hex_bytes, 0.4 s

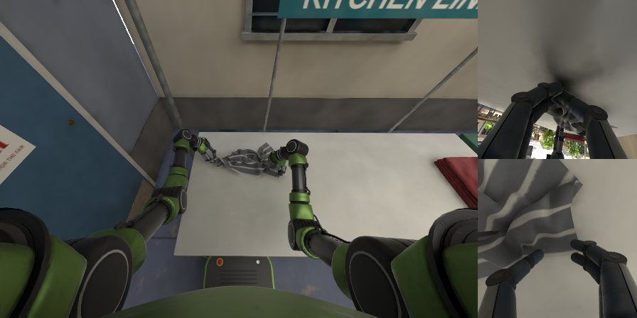R 199 778 460, 4 100 -2, 93 -4 -36, 40, tips 0 -29 145, 12 28 147, -12 28 147. L -145 790 541, 50 82 -29, 36 12 93, 0, tips 0 5 145, 12 -2 146, -12 -3 148. Base. Head 0 55. Camera 1593, 0 82 57, 100 0 0

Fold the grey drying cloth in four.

8097EC8B47FA7FE7D3AD0800800800800800800800800800800800800800800800FFF800800800800800800800800800800800800800800
